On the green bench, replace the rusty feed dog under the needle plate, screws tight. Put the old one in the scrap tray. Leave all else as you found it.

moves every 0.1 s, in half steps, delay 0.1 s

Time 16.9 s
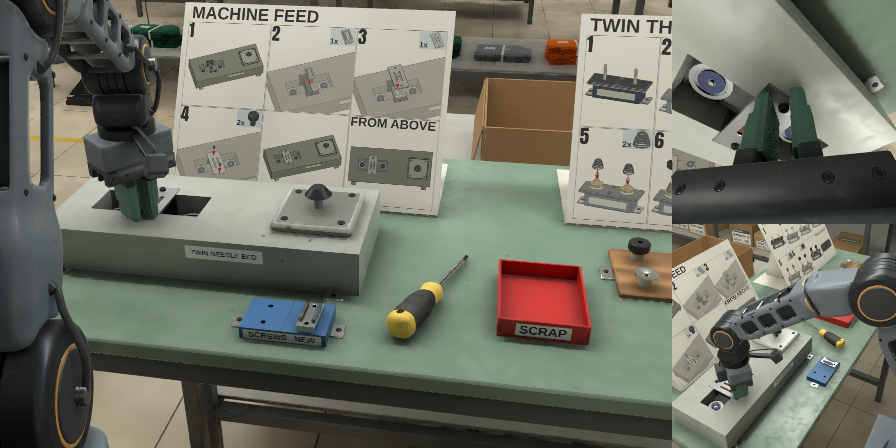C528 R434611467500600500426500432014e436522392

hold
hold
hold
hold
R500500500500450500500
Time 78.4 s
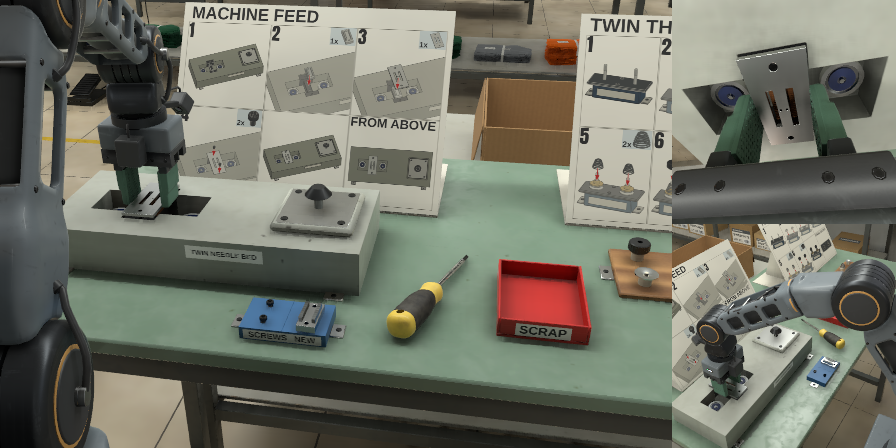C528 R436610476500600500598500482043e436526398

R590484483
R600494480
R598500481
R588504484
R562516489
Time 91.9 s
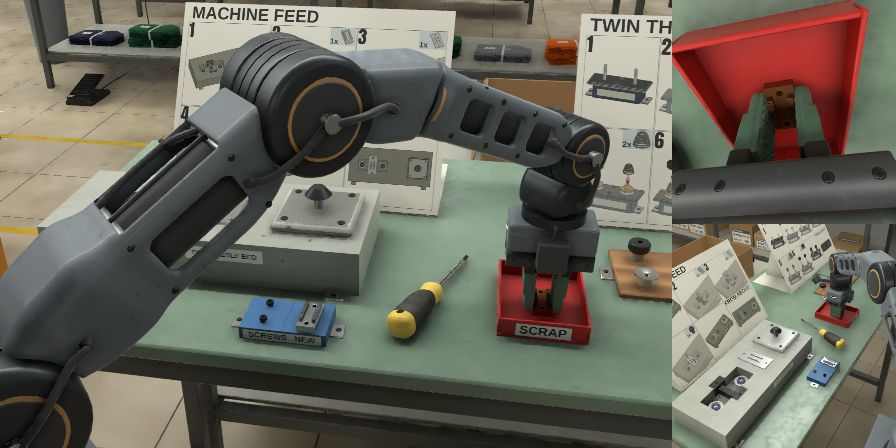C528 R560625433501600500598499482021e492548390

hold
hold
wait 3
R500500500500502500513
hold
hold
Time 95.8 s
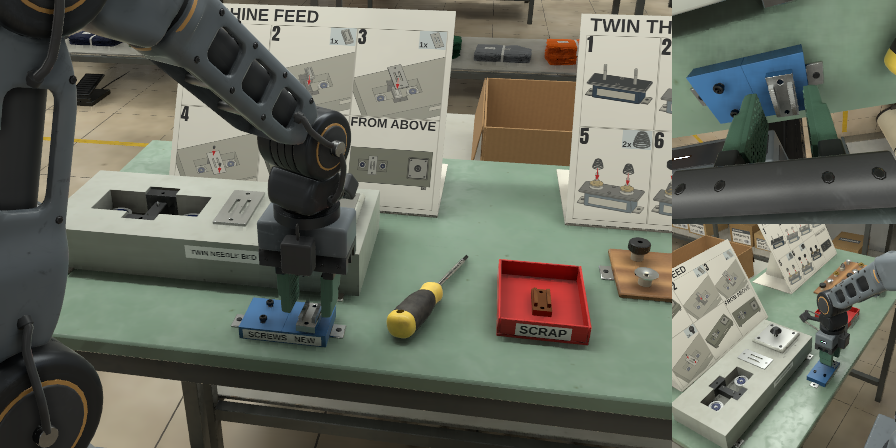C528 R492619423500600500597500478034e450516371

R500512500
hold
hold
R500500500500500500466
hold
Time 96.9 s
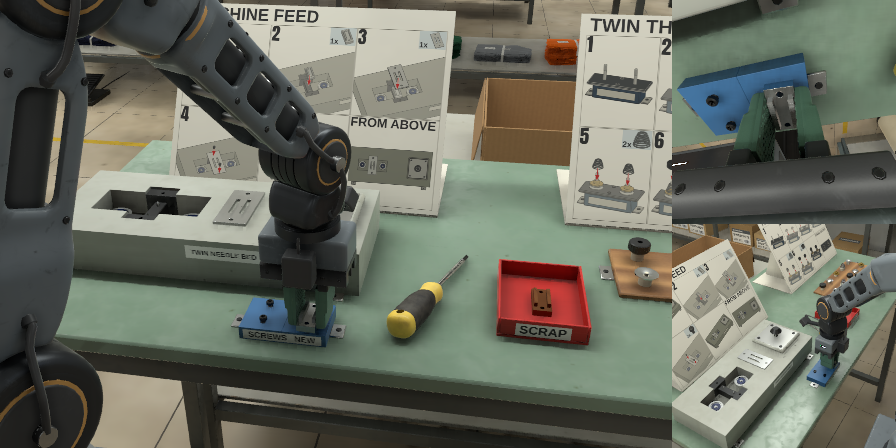C528 R492622423500600500597500478021e451517373

R498460501
R492440506
R483430518
R463442538
R442464556
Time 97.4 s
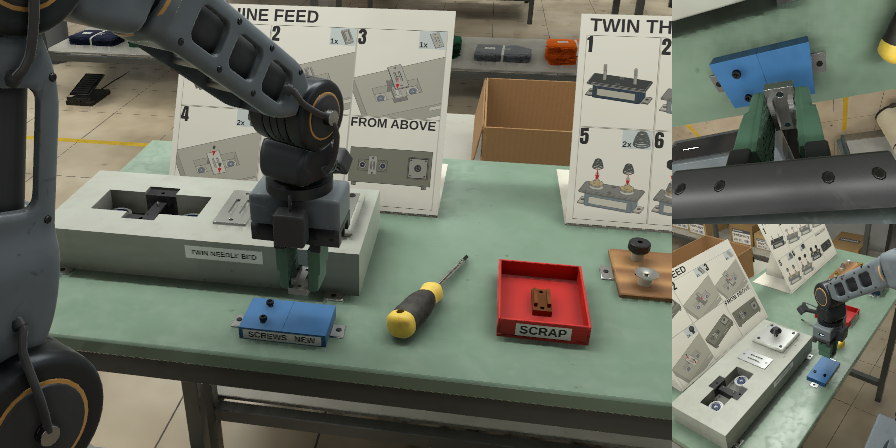C528 R489609425501600500597499477021e447515368

R430486567500498500500
R427496573
R427502573501498502500
R425502574501498502500
R425502574501498502500
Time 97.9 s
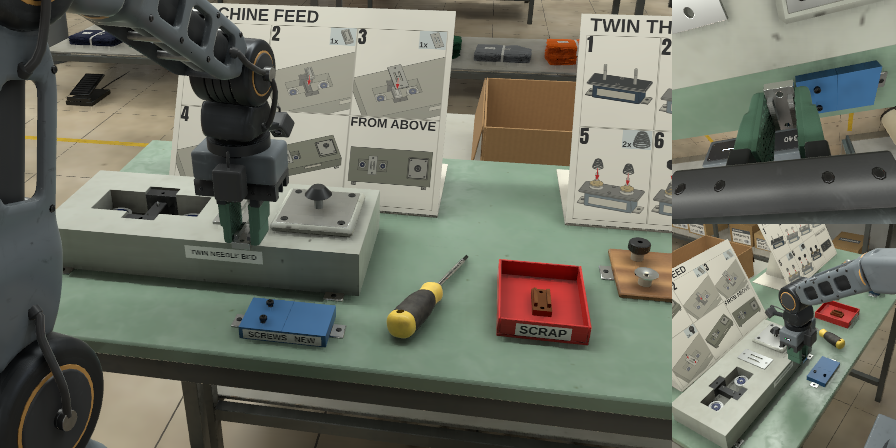C528 R471606443501600500598499479021e444516372

R425502574501498502500
R427502573
R425500574500498500500
R424500575
R427502573501498502500
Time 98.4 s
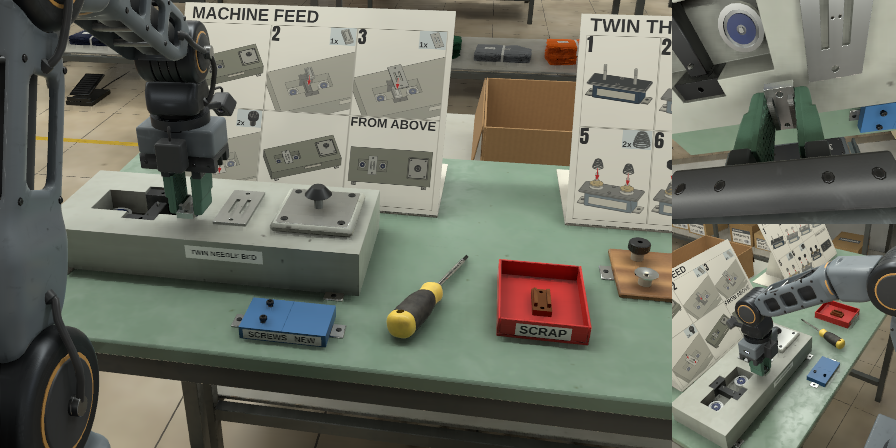C528 R451606462501600499598499480021e441519385

R430504567
R439506558
R459516538
R480524520
R496518505
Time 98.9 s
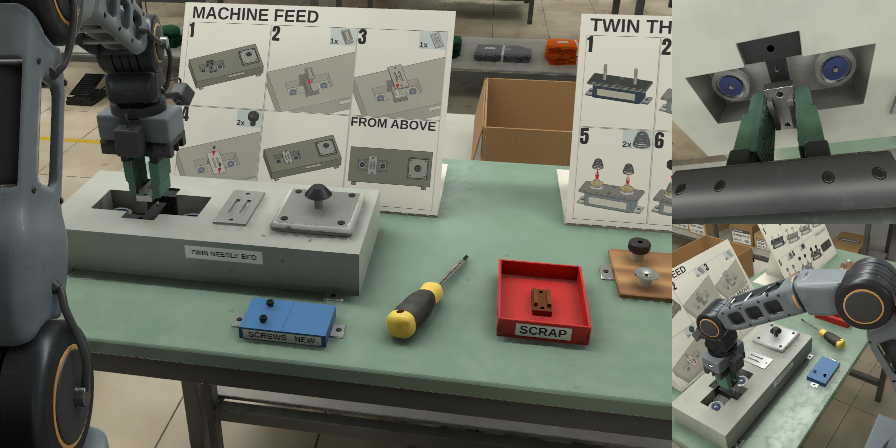C528 R436608476500600500598500481021e437526397

R501508502
hold
R500500500
hold
R500500500
R501502502500498500500
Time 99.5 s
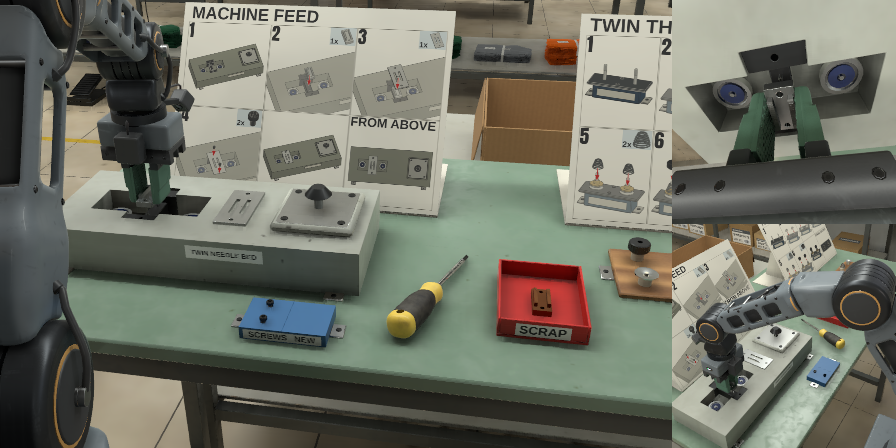C528 R436610476500600500598500481021e436526398

R501506502
R500508500
R499510498
R500510500
R500512500
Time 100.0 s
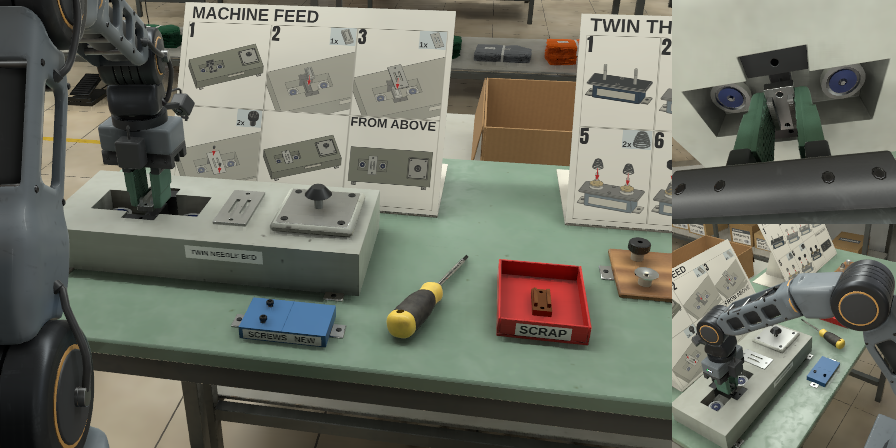C528 R436612476500600500598500482021e436527399

R502512499
R502510499
R500510500
hold
hold
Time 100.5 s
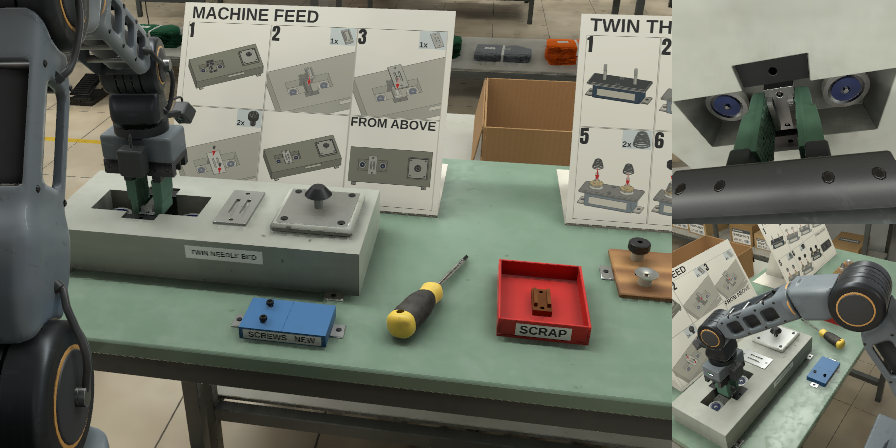C528 R436614476500600500598500482021e436528400

R500502500500500500513
hold
hold
hold
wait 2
R500496500
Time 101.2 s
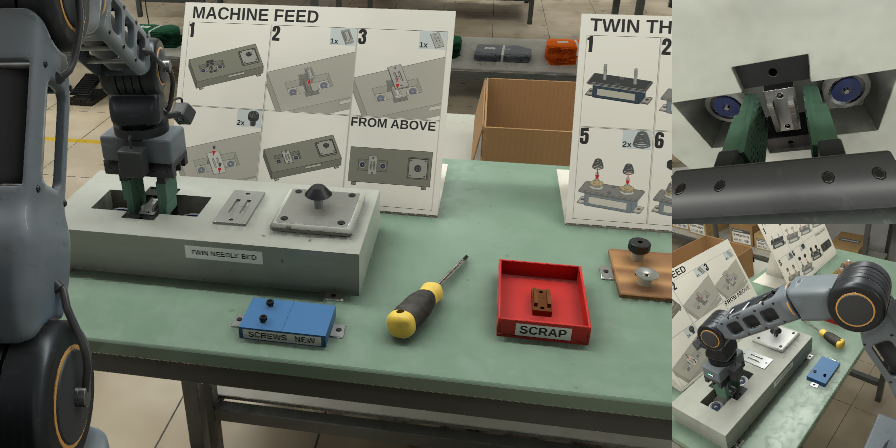C528 R436615476500600500598500482034e436528400

R500480500
R504460499500500500521
R525446496
R550446490
R578464487
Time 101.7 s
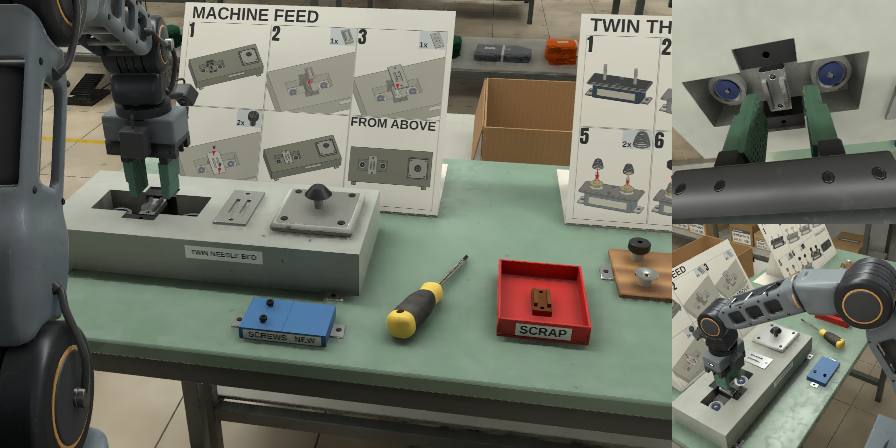C528 R439606476500600500598500482037e437526398

R594486482
R601500481
R598502481
R572512486
R541520492
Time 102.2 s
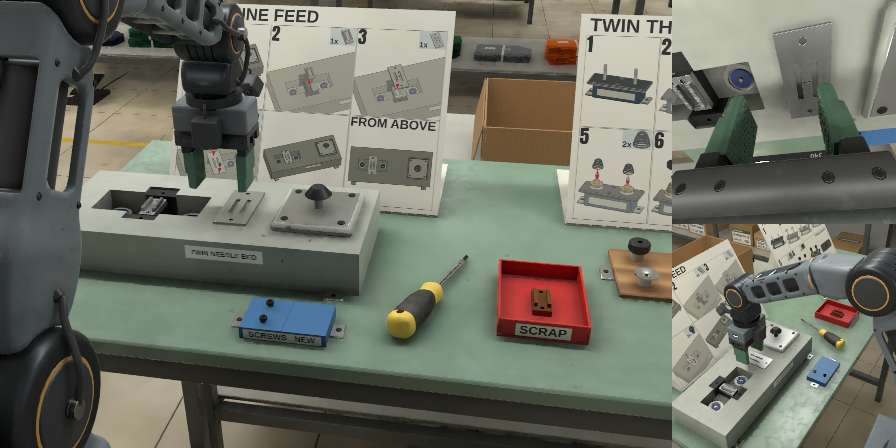C528 R463603471499600500598501482055e445524394

R518518497
hold
hold
hold
R498516501
R500530503
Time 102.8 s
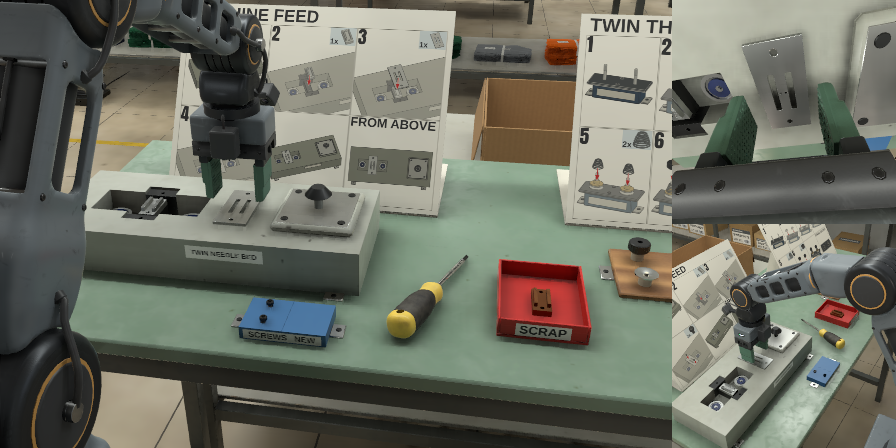C528 R467606471500600500598500482055e447525395

R500528503
R500516500
R500506500
hold
hold
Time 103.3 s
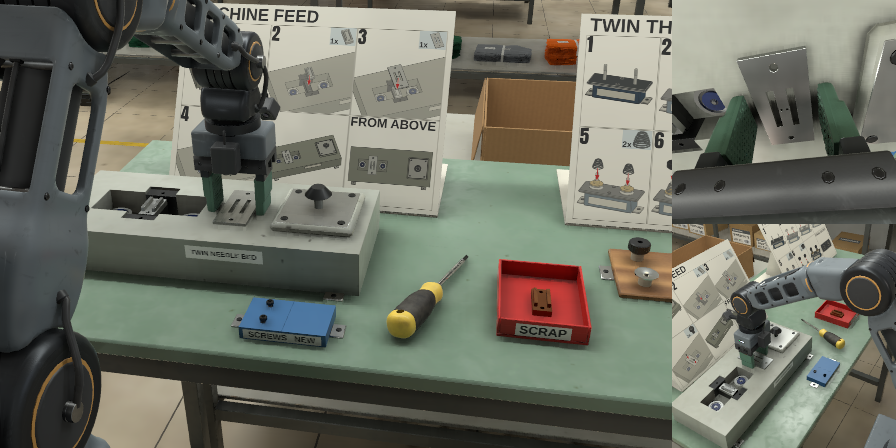C528 R467611471500600500598500482055e447526397

R500500500500500500460
R500500500500500500460
R500500500500500500460
R500500500500500500460
R500500500500500500490
R500500500500500500490
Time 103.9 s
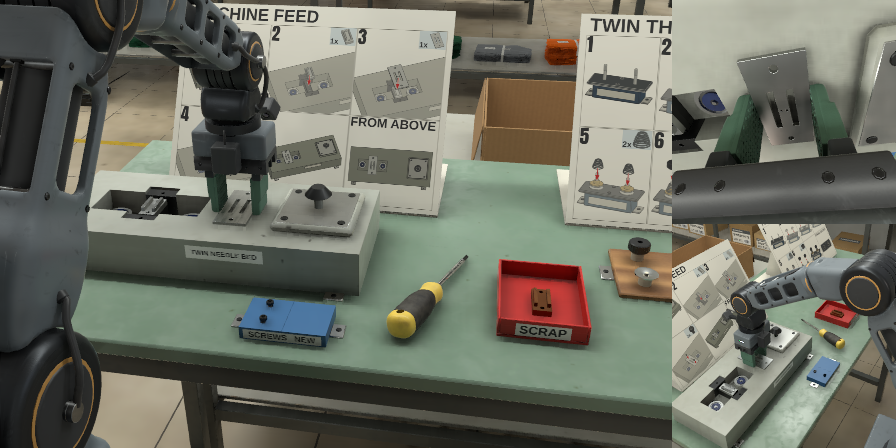C528 R467611471500600500598500482043e447526397

R499496498500500500490
R496482501
R485468504
R454472509
R422486513
R405496517
